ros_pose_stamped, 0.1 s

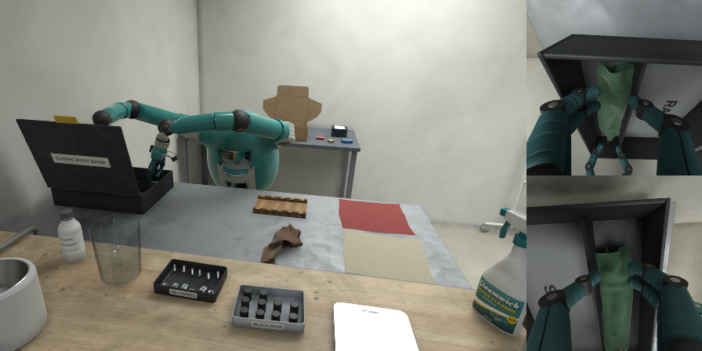R 431 -527 75, 0 -7 -100, -100 -1 0, 37, tips 0 -28 145, 12 26 146, -12 26 147. L 433 -300 75, 1 -34 -94, 100 1 1, 38, tips 0 29 146, 12 -26 146, -12 -27 146. Base. Camera 1723 395 621, -92 -15 -36, -17 99 3
right_pose: {position: {x: 0.4308, y: -0.5269, z: 0.0753}, orientation: {x: 0.710, y: -0.704, z: 0.026, w: 0.023}}
right_gripper: {position: 0.0373}
right_thumb: {thumb_x: 0.0000, thumb_y: -0.0280, thumb_z: 0.1452}
right_index: {index_x: 0.0115, index_y: 0.0263, index_z: 0.1465}
right_middle: {middle_x: -0.0115, middle_y: 0.0264, middle_z: 0.1465}
left_pose: {position: {x: 0.4330, y: -0.2995, z: 0.0746}, orientation: {x: 0.694, y: 0.698, z: -0.119, w: 0.125}}
left_gripper: {position: 0.0381}
left_thumb: {thumb_x: 0.0000, thumb_y: 0.0286, thumb_z: 0.1455}
left_index: {index_x: 0.0115, index_y: -0.0264, index_z: 0.1463}
left_middle: {middle_x: -0.0115, middle_y: -0.0268, middle_z: 0.1464}
base: {forward: 0.0000, left: 0.0000, turn_left: 0.000}

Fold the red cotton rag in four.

right_pose: {position: {x: 0.4307, y: -0.5270, z: 0.0753}, orientation: {x: 0.710, y: -0.704, z: 0.026, w: 0.023}}
right_gripper: {position: 0.0376}
right_thumb: {thumb_x: 0.0000, thumb_y: -0.0286, thumb_z: 0.1451}
right_index: {index_x: 0.0115, index_y: 0.0272, index_z: 0.1467}
right_middle: {middle_x: -0.0115, middle_y: 0.0265, middle_z: 0.1465}
left_pose: {position: {x: 0.4328, y: -0.2996, z: 0.0745}, orientation: {x: 0.694, y: 0.698, z: -0.119, w: 0.125}}
left_gripper: {position: 0.0374}
left_thumb: {thumb_x: 0.0000, thumb_y: 0.0281, thumb_z: 0.1454}
left_index: {index_x: 0.0115, index_y: -0.0265, index_z: 0.1459}
left_middle: {middle_x: -0.0115, middle_y: -0.0272, middle_z: 0.1464}
base: {forward: 0.0000, left: -0.0001, turn_left: 0.000}
